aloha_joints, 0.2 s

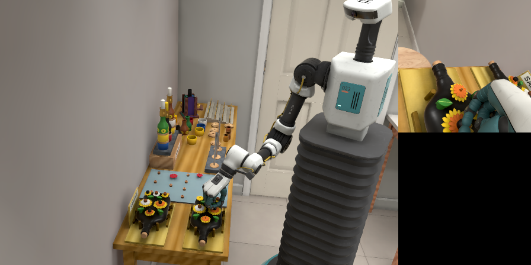R joints -4 14 104 -2 -65 27, 428 -332 75, 2 0 -100, 93 -36 2, 0, tips 18 36 104, 21 48 102, 6 44 69, -10 41 62, -22 40 56. Torso joints 426. Base. Camera 1440 233 977, -75 -48 -45, -55 83 4
[-0.061, 0.240, 1.811, -0.034, -1.133, 0.463, 0.00, 0.018, 0.036, 0.104, 0.021, 0.048, 0.102, 0.006, 0.044, 0.069, -0.010, 0.041, 0.062, -0.022, 0.040, 0.056, 0.426, 0.000, 0.000, 0.000]

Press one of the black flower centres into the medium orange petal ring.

[-0.061, 0.246, 1.828, -0.027, -1.169, 0.462, 0.00, 0.018, 0.034, 0.106, 0.019, 0.058, 0.107, 0.006, 0.044, 0.071, -0.010, 0.041, 0.063, -0.021, 0.040, 0.057, 0.425, 0.000, 0.000, 0.000]
